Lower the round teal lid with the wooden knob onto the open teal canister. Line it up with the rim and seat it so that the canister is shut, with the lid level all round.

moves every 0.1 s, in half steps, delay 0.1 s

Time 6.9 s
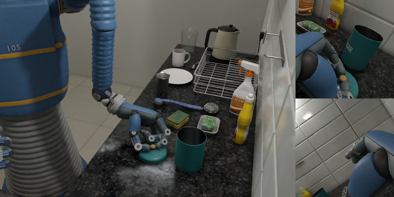C532 R402629401584523549554466423154t526483696i537667699m507668700r478668694e255560428 L514687455526564428406500466007t530449676i532402679m511430620r482435606e465544502

Lt499496500i500501500
hold
Lt499500499i500501499
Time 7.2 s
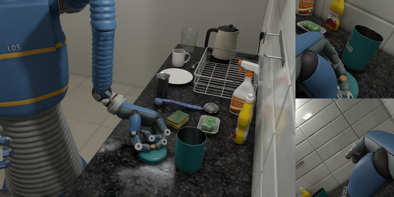C532 R402629402584523549554466423154t526483696i537667699m507668700r478668694e255560428 L514687455527564428406500465005t531448676i532404679m511430620r482435606e465544502

Lt499498498i500505498m500500499r500500499
Lt499495498i501508497m500501495r500500495
Lt500492497i502509496
L499494503m500501495r500500495
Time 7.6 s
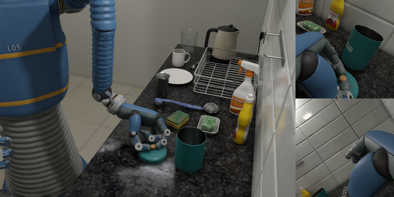C532 R402629401584523549554466423154t526483696i537667699m507668700r478668694e255560428 L514687455527564428406500465004t531448675i532406678m511430618r482435604e465544502

L499486503i501508497m500500495r500500495
L499468503m500500495
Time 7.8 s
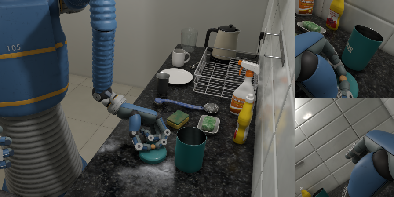C532 R402629402584523549554466423154t526483696i537667699m507668700r478668694e255560428 L514687455527564428406500465003t531447675i533406678m511431614r482435601e465544502

L501446502t500495499i500505498m500500495r500499496
L501418502t500497500i500503499m500500495r500499496
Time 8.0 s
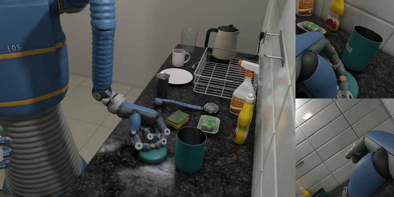C532 R402629401584523549554466423154t526483696i537667699m507668700r478668694e255560428 L514686455527564428406500465003t530447675i532406678m511431611r482435598e465542502

L499392503t500497499m500500495r500499496
L499374503m500499496r500499496e472390544
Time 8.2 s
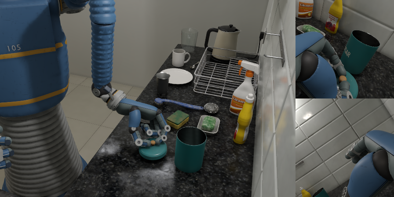C532 R402629401584523549554466423154t526483696i537667699m507668700r478668694e255560428 L514680455527564428406500465003t530448676i532406679m511431608r482434595e465537504

L499366503500498500500t501495498i501505498m500499497r500498497
L504366500i501506497m500498497
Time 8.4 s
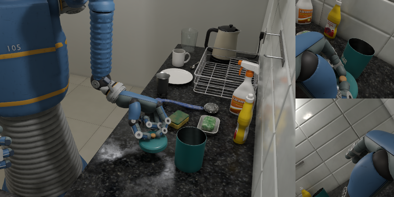C532 R402629402584523549554466423154t526483696i537667699m507668700r478668694e255560428 L514670455527564428406500465004t529448676i532406679m511430605r482434593e463527508

L512368498t501494498r500498499
L535388489t501493498i501507497
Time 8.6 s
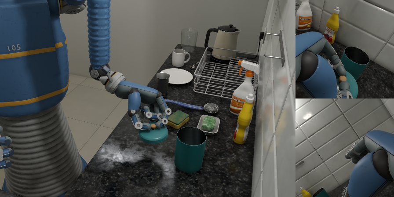C532 R402629402584523549554465423154t526483696i537667699m507668700r478668694e255560428 L514659455527564428406500465004t529448676i532406679m511429603r482432591e460517513

L571422478497498499500t501492497
L602458470
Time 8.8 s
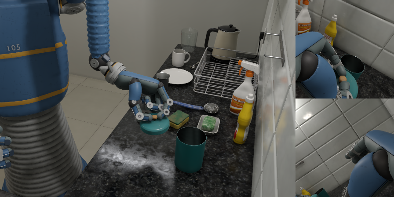C532 R402629402584523549554465423154t526483696i537667699m507668700r478668694e255560428 L515649454527564428407500465004t530448676i532406678m511428602r482431591e457508519

L622482463t501491497i501508496
L622494463499498498500
